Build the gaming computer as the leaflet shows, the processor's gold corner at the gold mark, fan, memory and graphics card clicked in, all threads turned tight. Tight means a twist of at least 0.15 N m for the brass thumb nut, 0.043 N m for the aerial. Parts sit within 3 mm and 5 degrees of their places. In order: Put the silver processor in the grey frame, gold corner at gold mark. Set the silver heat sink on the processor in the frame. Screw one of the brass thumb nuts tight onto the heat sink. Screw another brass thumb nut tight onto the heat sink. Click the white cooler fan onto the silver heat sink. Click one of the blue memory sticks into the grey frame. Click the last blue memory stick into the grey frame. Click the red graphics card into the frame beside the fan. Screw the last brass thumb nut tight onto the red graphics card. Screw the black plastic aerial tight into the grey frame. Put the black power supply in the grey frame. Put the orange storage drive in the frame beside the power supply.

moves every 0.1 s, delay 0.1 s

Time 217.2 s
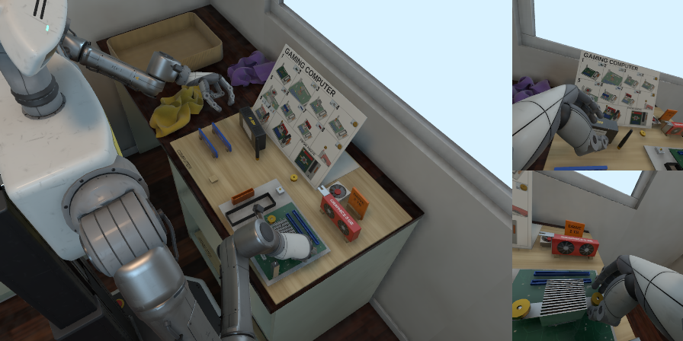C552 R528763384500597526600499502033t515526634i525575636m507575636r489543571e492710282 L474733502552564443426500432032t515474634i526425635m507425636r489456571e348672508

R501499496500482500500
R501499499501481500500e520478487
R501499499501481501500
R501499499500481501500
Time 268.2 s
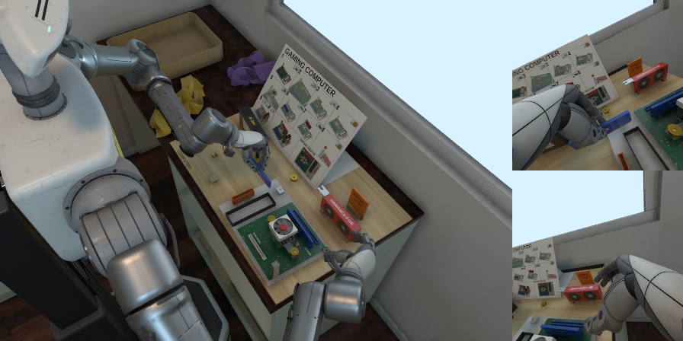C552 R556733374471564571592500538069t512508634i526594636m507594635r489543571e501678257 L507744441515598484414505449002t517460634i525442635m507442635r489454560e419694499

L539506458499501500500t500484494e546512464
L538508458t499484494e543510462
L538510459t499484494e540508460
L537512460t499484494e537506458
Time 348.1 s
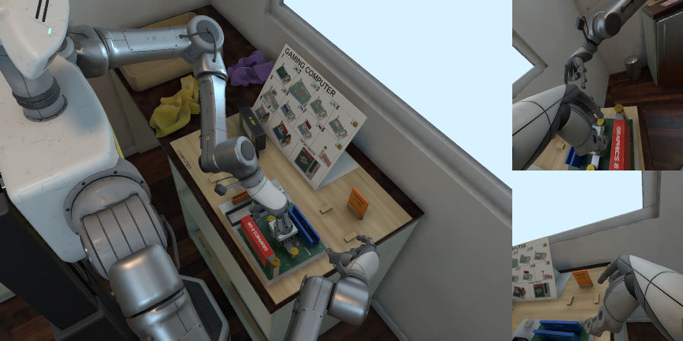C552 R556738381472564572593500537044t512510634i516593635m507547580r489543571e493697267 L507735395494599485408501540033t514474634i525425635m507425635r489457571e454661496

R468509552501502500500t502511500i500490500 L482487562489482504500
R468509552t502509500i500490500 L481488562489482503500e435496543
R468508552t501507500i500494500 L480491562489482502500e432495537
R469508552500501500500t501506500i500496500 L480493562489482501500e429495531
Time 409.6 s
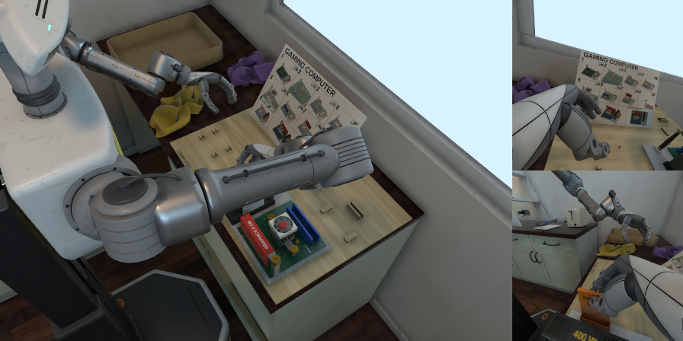C552 R491745438449582474447493584001t517542634i526560635m508559635r489547560e539644372 L474733503551564443426500433054t513484634i525414635m507414635r489413632e347673508

Rt499522491
Rt499523491
Rt499523491
Rt499523491
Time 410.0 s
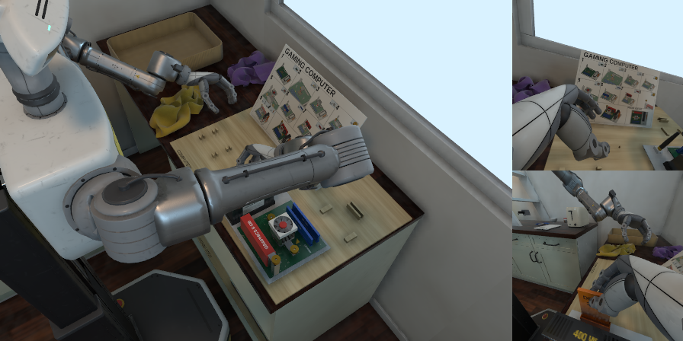C552 R491745438449582474447494584001t517542634i526560635m508559635r489547560e540644372 L474733503551564443426500433054t513484634i525414635m507414635r489413632e347673508

Rt499523491
Rt499523491
R501500499t499523491
R501500499501499500500t499523491
R500501499t499523491
R498502499500499500500t499523491
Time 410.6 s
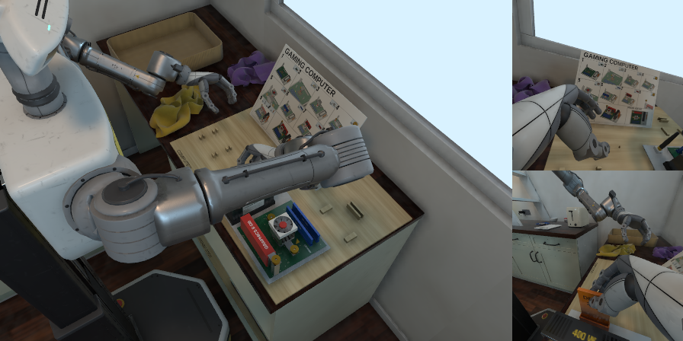C552 R491745438449582474446493584001t517542634i526560635m508559635r489547560e539644372 L474733503551564443426500433054t513484634i525414635m507414635r489413632e347673508

R498502498500501500500t499523491
R499503496500503500500t499522491
R500504495500503500500t499522491
R500504496500502500500t499522491
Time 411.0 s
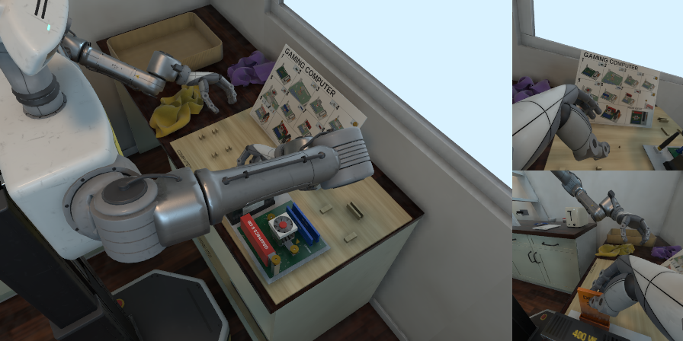C552 R491745438448582475448493585001t517542634i526560635m508559635r489547560e540645371 L474733503551564443426500433054t513484634i525414635m507414635r489413632e347673508

R499499499500499500500t499522491
Rt499522491
Rt499523491
Rt499522491
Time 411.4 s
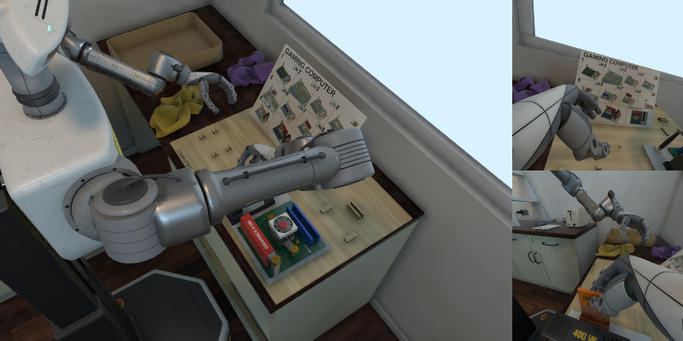C552 R491745438449582475448493585001t517542634i526560635m508559635r489547560e540644371 L474733503551564443426500433054t513484634i525414635m507414635r489413632e347673508

Rt499522491
Rt499522491
R500498499t499521492
R499494499t499520492i498490496m498490495
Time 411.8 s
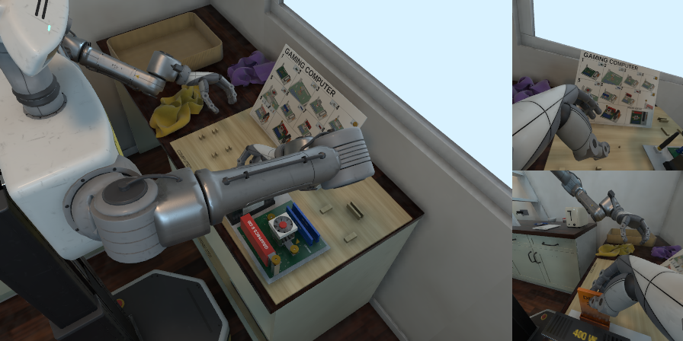C552 R491745438449582475448493585001t517542634i526560635m508559635r489547560e540644371 L474733503551564443426500433054t513484634i525414635m507414635r489413632e347673508

R499490499t499519493i498491497
R500490499t498519493
R500492498t498518493
Rt498518493
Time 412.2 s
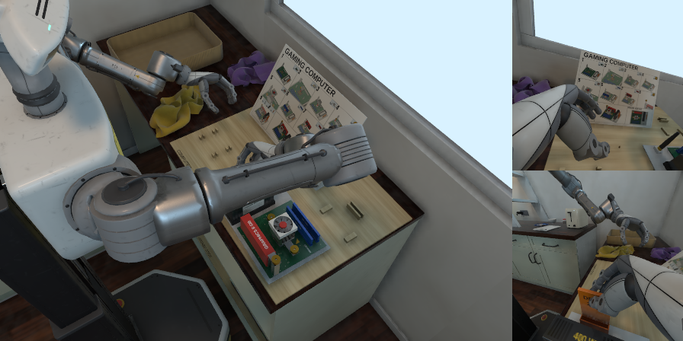C552 R491742438449582475448493585002t517542634i526560635m506559635r489547560e540641371 L474733503551564443426500433054t513484634i525414635m507414635r489413632e347673508

Rt498518493
Rt498518493
Rt498518494m500491496
R499499499t498518494
Rt498518494
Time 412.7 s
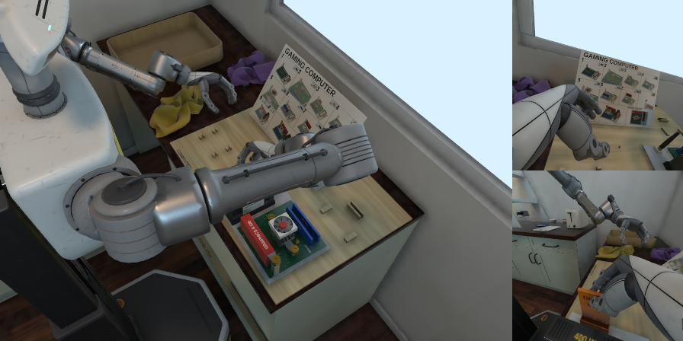C552 R491741438449582475448493585002t517541635i526560635m507559635r489547560e541641371 L474733503551564443426500433054t513484634i525414635m507414635r489413632e347673508

Rt498518493
Rt498518493
Rt498518493
Rt498518493
Rt499522491i498489496m499489494
R500501498499500500500t499523490
R499503498t499523490i497489495m499488494
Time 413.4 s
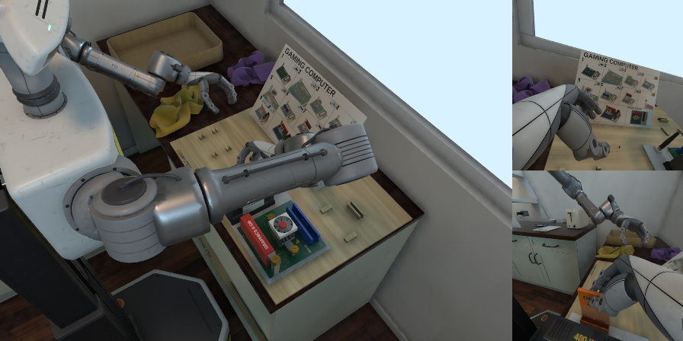C552 R491742438449582474448494585001t517542634i526560635m507559635r489547560e540641371 L474733503551564443426500433054t513484634i525414635m507414635r489413632e347673508

R499503499499499499500t499523490
R499503499499499499500t499523490
R499503499t499523490m499489494
R499505498t499522491
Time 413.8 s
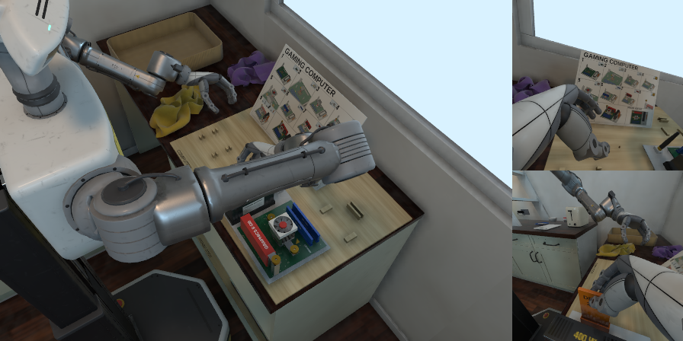C552 R491743438449582473447495585001t517542634i525560635m507559635r489547560e539642373 L474733503551564443426500433054t513484634i525414635m507414635r489413632e347673508

R500505498t499522491
R500505498t499522491
R500504499500500500500t498522491
R500505499t498522491
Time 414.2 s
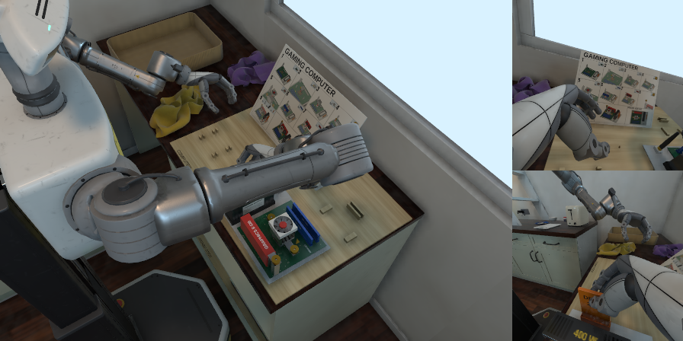C552 R491745438449582473447495584001t517542634i525560635m506559635r489547560e539644373 L474733502551564443426500433054t513484634i525414635m507414635r489413632e347673508

R500499498t498522491i498488495
Rt498522491
Rt498522491
Rt498522491
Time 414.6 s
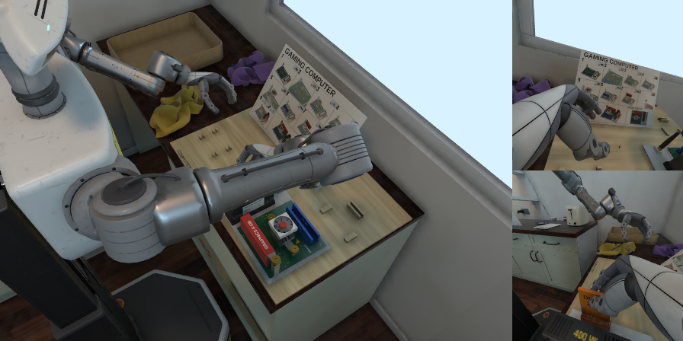C552 R491745438449582472447495584001t517542634i525560635m506559635r489547560e539644373 L475733503551564443426500433054t513484634i525414635m507414635r489413632e347673508

Rt498522491
Rt498522491
R500500499500499500500t498522491
R501500499500498500500t498522491
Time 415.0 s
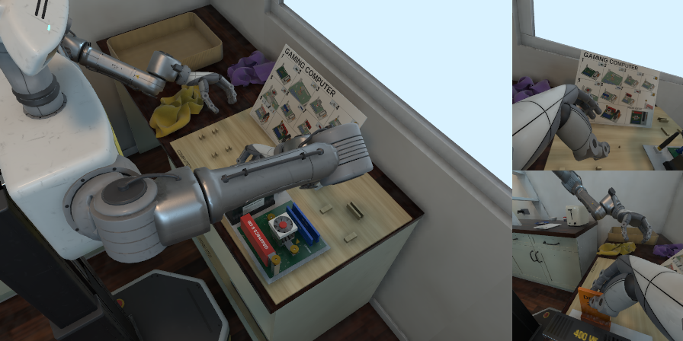C552 R491745438449582472446495584001t517542634i526560635m506559635r489547560e539644373 L474733503551564443426500433054t513484634i525414635m507414635r489413632e347673508

R500501499500497500500t498522491
R498502499t498522491
R498502499500501500500t498522491
R498503497500504500500t497522491
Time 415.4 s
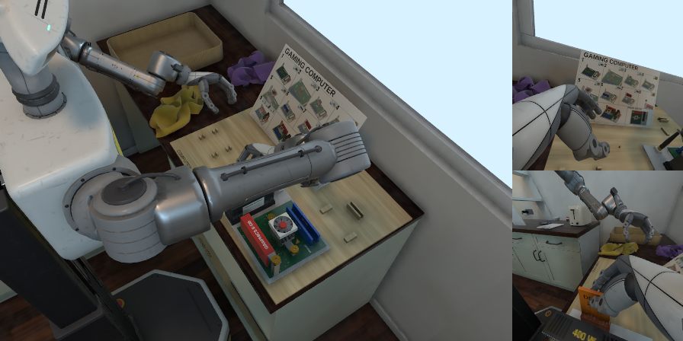C552 R491746438450581471445496583001t517542634i526560635m506559635r489547560e538644374 L474733503551564443426500433054t513484634i525414635m507414635r489413632e347673508

R499502496500504500500t497522491
R501500497t497522491
R501500498500499500500t497522491
R501501500500497500500t497522491
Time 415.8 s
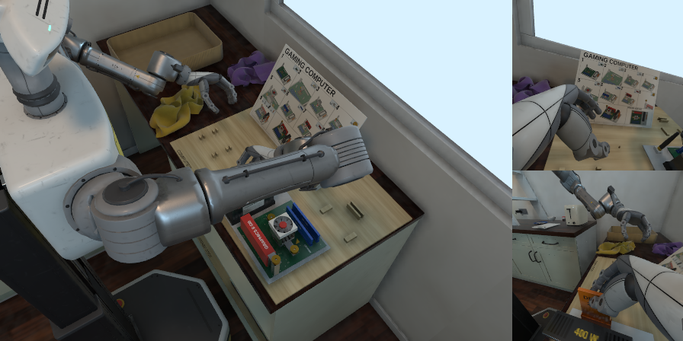C552 R491747437449581472447496585001t517542634i526560635m506559635r489547560e539645373 L474733502551564443426500433054t513484634i525414635m507414635r489413632e347673508

R500501501500496499500t497522491
R498501501t497522491
R498501499500500500500t497522491
R500503497501502500500t497522491
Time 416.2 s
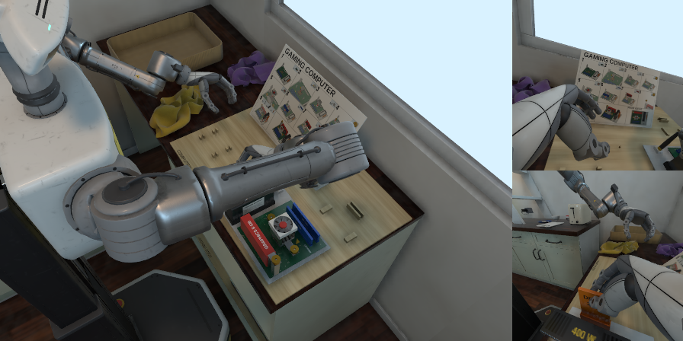C552 R491748438450582470445496583001t517542634i526560635m506559635r489547560e538645375 L474733503551564443426500433054t513484634i525414635m507414635r489413632e347673508

R500504497501502500500t497522491
R499505498t497522491
R499505499t497522491
R500505499t497522491
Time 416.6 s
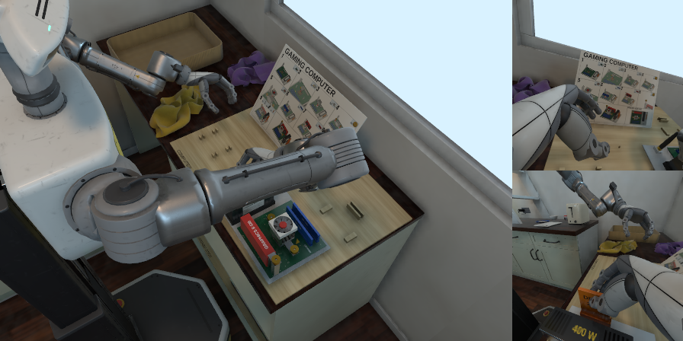C552 R491750438450582472446496584001t517542634i526560635m506559635r489547560e538648374 L474733502551564443426500433054t513484634i525414635m507414635r489413632e347673508

R500504499t497522491
R500504498t497522491
R500504498t497522491
R499505498t497522491
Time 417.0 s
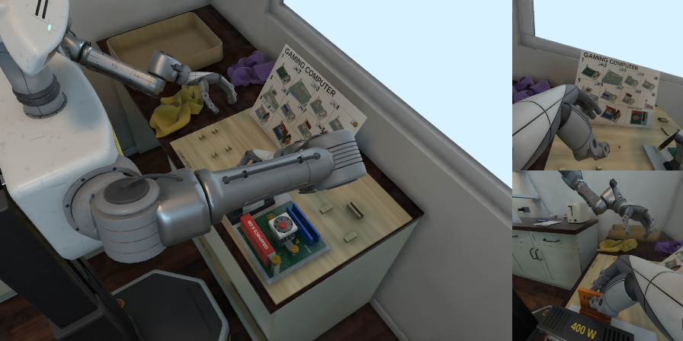C552 R491752438450582472446496584001t517542634i526560635m506559635r489547560e538650374 L474733503551564443426500433054t513484634i525414635m507414635r489413632e347673508

R499504499t496522491
Rt496522491
Rt496522491
R500502498t496522491
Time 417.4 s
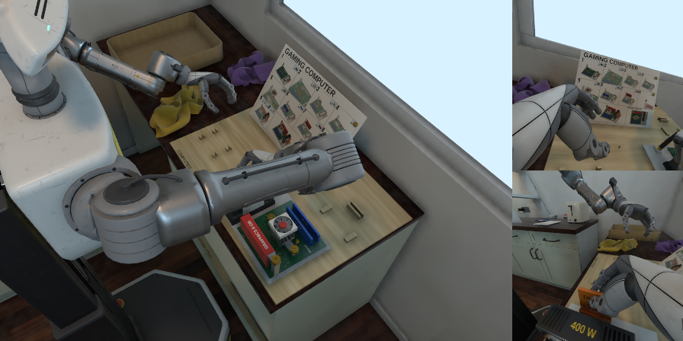C552 R491753438449582472446495584001t517542634i526560635m506559635r489547560e537650374 L474733503551564443426500433054t513484634i525414635m507414635r489413632e347673508

Rt496522491
R500499499t496522491
Rt496522491
Rt496522491
Rt496522491
Rt496522491
Rt496522491
Rt496522491
